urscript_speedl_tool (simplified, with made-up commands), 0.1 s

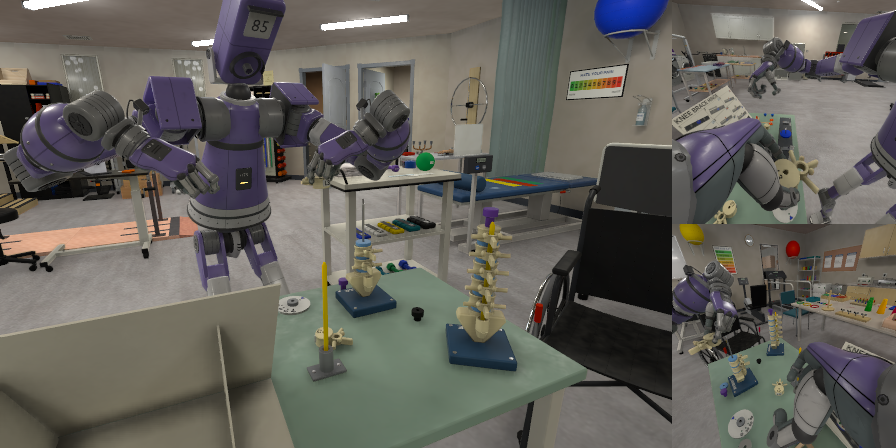R -268 137 711, 27 82 50, 87 0 -49, 27, tips 17 17 106, 16 76 108, 6 43 74, -10 40 66. L -39 136 874, -36 82 45, 77 0 64, 25, tips 15 -19 124, 15 -73 125, 6 -45 63, -10 -43 56. Base. Camera 473, -1 28 96, 100 2 0

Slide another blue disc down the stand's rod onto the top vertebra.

right: speedl(in_tool([0.000, 0.000, 0.000, 0.00, 0.00, 0.00]), a=5)
right: rq_move(182)
right: set_thumb([0.000, 0.000, 0.000])
right: set_index([0.000, 0.000, 0.000])
right: set_middle([0.000, 0.000, 0.000])
right: set_ring([0.000, 0.000, 0.000])
left: speedl(in_tool([0.000, 0.000, 0.000, 0.00, 0.00, 0.00]), a=5)
left: rq_move(230)
left: set_thumb([0.000, 0.000, 0.000])
left: set_index([0.000, 0.000, 0.000])
left: set_middle([0.000, 0.000, 0.000])
left: set_ring([0.000, 0.000, 0.000])
set_base([-0.023, -0.150, 0.10])
